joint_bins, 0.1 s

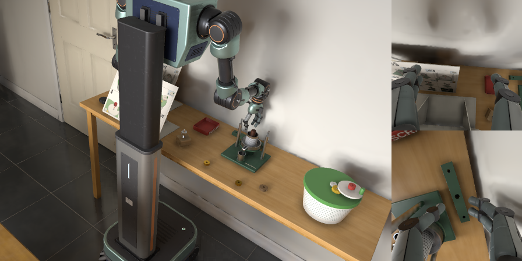R joints 11 2 73 4 -84 12, 480 -240 879, 1 4 -100, 98 -22 0, 43, tips 0 -31 146, 12 30 146, -12 30 146. L joints -3 10 139 7 -106 100, 442 261 1162, 50 2 -87, 5 -100 0, 126, tips 0 75 145, 12 -74 147, -12 -74 147. Torso joints 930. Base. Camera -1003 -882 1862, 69 46 -55, 61 -79 10

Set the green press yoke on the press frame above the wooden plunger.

130 127 118 125 135 119 88 128 128 128 128 128 128 128 128 128 128 128 128 128 128 128 255 128 128 128 128 128 128 128 128 128 128 128 128 128
